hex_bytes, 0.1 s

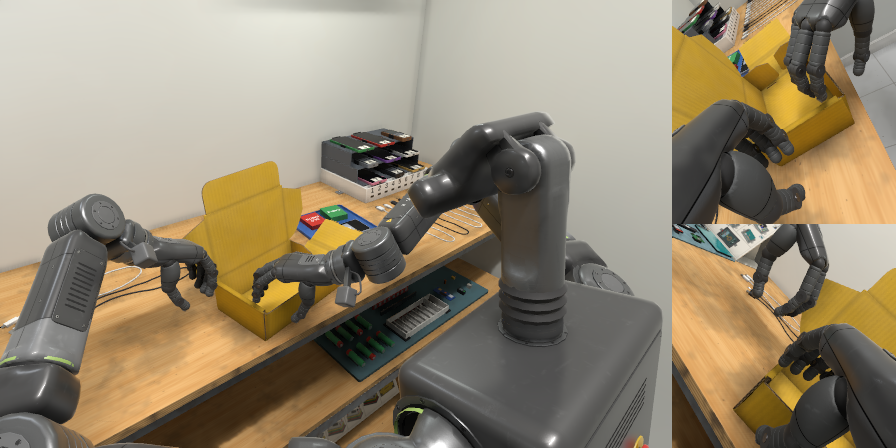R -95 484 584, -40 91 11, -88 -41 25, 63, tips 15 8 124, 21 86 125, 4 86 125, -13 86 122, -27 88 109. L -235 454 569, 12 99 4, -62 10 -78, 30, tips 15 -24 124, 21 -69 125, 4 -69 125, -13 -70 121, -27 -72 109. Base. Camera 1384, 1 47 88, 100 -3 0

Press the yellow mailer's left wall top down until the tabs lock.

80080080080080080059080080080080080080080080080080080080080080080075E8AB82785D8397FFB03800800800800800800800800800800800800800800800800800800
